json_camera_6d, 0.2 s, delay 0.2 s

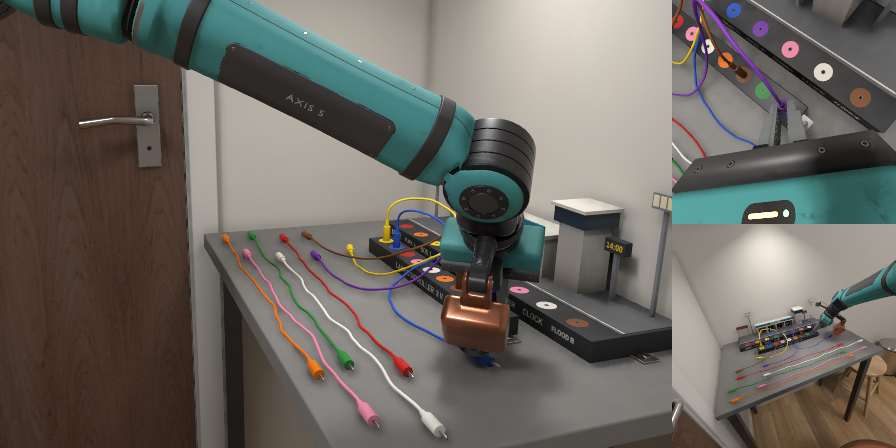R 198 92 832, 19 65 74, 94 11 -34, 10. Camera 342, 1 -97 -25
{"arm": {"position": [0.198, 0.092, 0.832], "rotation": [0.297, -0.752, 0.589, 0.936, 0.106, -0.336], "gripper": 0.010}}

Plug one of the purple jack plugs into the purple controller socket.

{"arm": {"position": [0.198, 0.091, 0.832], "rotation": [0.298, -0.752, 0.588, 0.936, 0.108, -0.336], "gripper": 0.025}}
